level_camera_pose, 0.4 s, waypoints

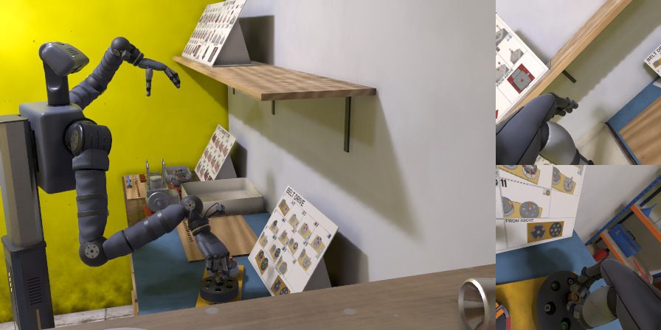R -97 727 1451, 0 100 0, 68 0 -73, 14, tips 17 32 124, 24 61 124, 6 62 125, -10 43 56, -22 42 51. L -331 236 2053, 23 97 10, -96 24 -12, 96, tips 15 12 123, 21 -106 124, 4 -106 125, -13 -107 122, -28 -104 102. Camera 1609, 0 26 97, 100 1 0
R476682613500600500568500427014t500500500i500500500m500500500r500500500l500500500 L417559763523597510404524488096t500500500i500500500m500500500r500500500l500500500

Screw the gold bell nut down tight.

R476682613500600500600500497021t500497500i500503500m500503500
